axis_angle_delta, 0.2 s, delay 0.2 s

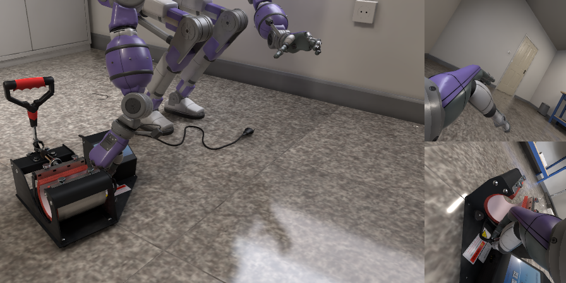R 230 -531 59, -28 14 -95, -10 -99 -12, 0, tips 7 37 123, 17 54 124, 7 45 63, -10 43 56. L 503 -5 366, 24 -95 -22, -90 -14 -40, 96, tips 15 12 123, 21 -106 124, 4 -106 125, -13 -107 122. Camera 988 -1159 635, -50 75 -43, 82 57 4

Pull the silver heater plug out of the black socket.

right position: -1.5 -0.5 0.6; rotation: -0.99 0.07 -0.12 10.6; thumb: 2.0 3.0 -1.4; index: 0.4 -2.3 -1.2; middle: 0.0 0.0 0.0; ring: 0.0 0.0 0.0
left index: 0.0 0.0 0.0; middle: 0.0 0.0 0.0
